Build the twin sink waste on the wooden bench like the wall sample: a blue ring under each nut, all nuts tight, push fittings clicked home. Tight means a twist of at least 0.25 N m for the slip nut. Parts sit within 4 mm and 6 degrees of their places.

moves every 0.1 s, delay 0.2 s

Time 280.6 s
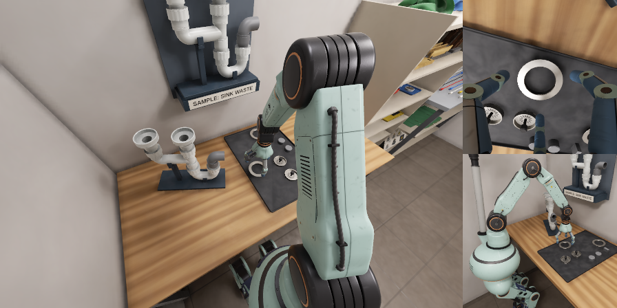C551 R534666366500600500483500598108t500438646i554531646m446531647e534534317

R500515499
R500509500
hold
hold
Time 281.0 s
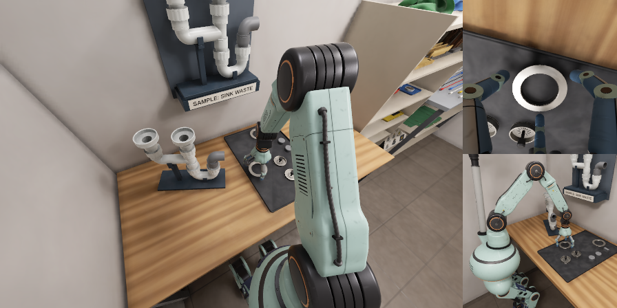C551 R534673366500600500483500599108t500438646i554531646m446531647e534537320

hold
hold
Rt500510500i495497500m504498500
hold
Ri495497500m504497500
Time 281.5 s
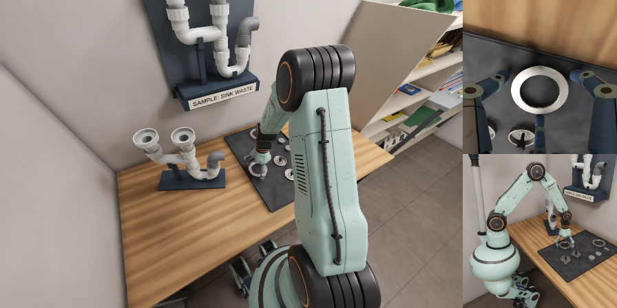C551 R534673366500600500483500599106t500440646i553531646m447531647e534538320

Rt500500501i495497500m504497500
Ri495497500m504497500
Rt500499500i495497500m504498500
Rt500502500i495497500m505498500
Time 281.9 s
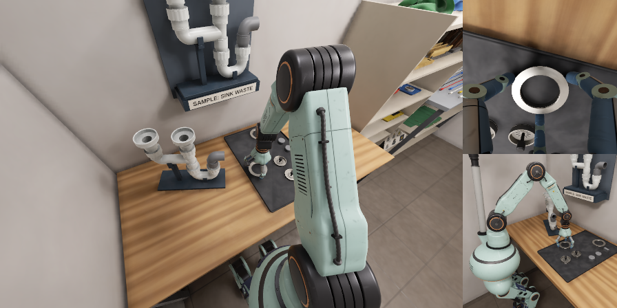C551 R534673366500600500483500599093t500445647i547527646m452528647e534537320

Rt500503500i499500500m501500500
Rt500499500
Rt500502500i495498500m505498500
Ri495497500
hold
Rm504498500
hold
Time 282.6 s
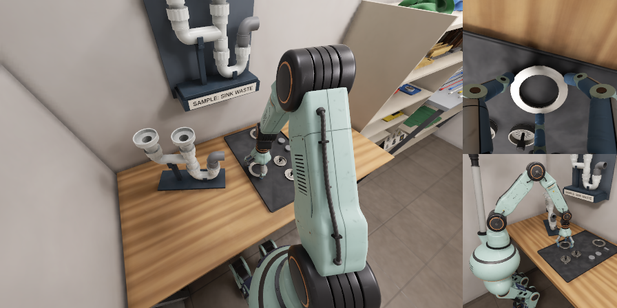C551 R534673366500600500483500599090t500446647i545525646m453527647e534538320

hold
R500494500
R500485500
R499471500500499500500
R497459500
R493452499500499500500
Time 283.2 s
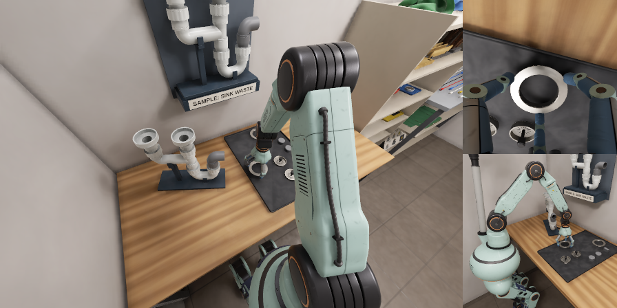C551 R534669365500600500483500599090t500446647i545525646m453527647e534533316

R489449499500498500500
R484447498499497500500
R480449498499496500500
R476451497500496500500
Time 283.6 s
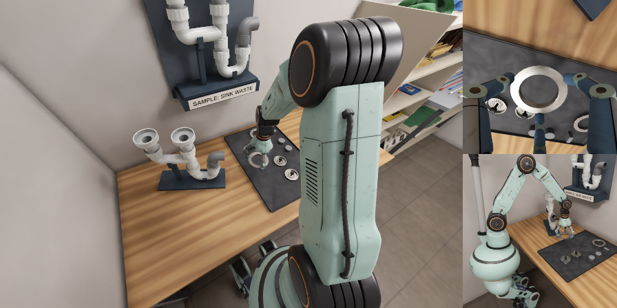C551 R530648365500600501481499598090t500446647i545525646m453527647e534523302

R473454497500496500500
R469455497499496500500
R467457496499497500500
R465459495500497500500
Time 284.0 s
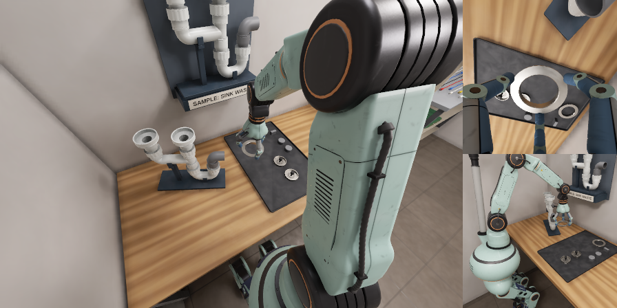C551 R519626364500600501475499597090t500446647i545525646m453527647e532517291

R462461495500496500500
R460464495499496501500
R458466495499496501500
R456468495500496500500
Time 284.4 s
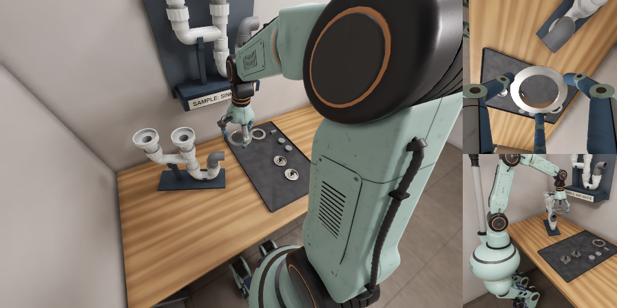C551 R503609362501600501469500595090t500446647i545525646m453527647e530515286

R455471494500497500500
R454474494500497501500
R452476494500496501500
R451480494500496500500
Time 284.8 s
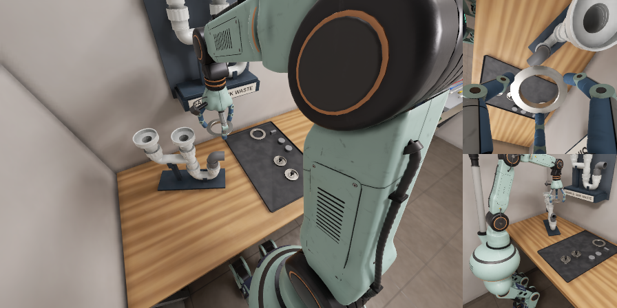C551 R484595360500600500465500594090t500446647i545525646m453527647e525517287

R449483494500496500500
R447487493499496501500
R446491493499497501500
R446497493500497501500
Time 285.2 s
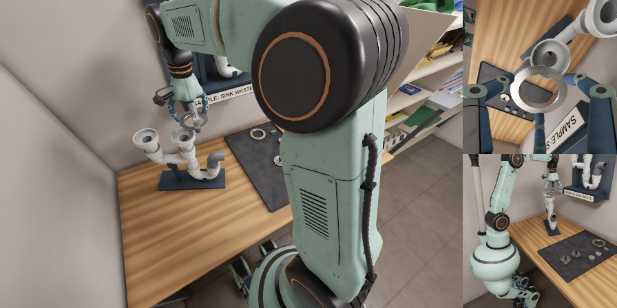C551 R462586357501600500459500591090t500446647i545525646m453527647e515522291

R447503493501497501500i495499500m503497500
R450510493500497500500
R455516494500498500500
R467515496
